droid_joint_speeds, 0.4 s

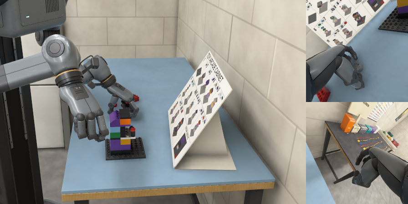R joints 0 34 -13 120 5 -86 55, 517 -331 193, 1 1 -100, 86 -52 0, 7, tips 17 29 107, 25 63 109, 6 43 74, -13 40 67. L joints -33 13 -36 113 -38 -55 56, 345 156 10, 0 2 -100, -97 -26 0, 31, tips 17 -14 109, 27 -79 110, 6 -44 75, -13 -40 67. Torso joints 794. Base. Camera 954 -977 617, -36 85 -39, 92 40 2

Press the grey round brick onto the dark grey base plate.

[0.00, 0.00, 0.00, 0.00, 0.00, 0.00, 0.00, 0.92, 0.000, 0.000, 0.000, 0.000, 0.000, 0.000, 0.000, 0.000, 0.000, 0.000, 0.000, 0.000, 0.00, 0.00, 0.00, -0.01, 0.00, 0.00, 0.00, 0.75, 0.000, -0.013, -0.004, 0.001, 0.013, -0.003, 0.000, 0.000, 0.000, 0.000, 0.000, 0.000, 0.000, 0.000, 0.000, 0.000]
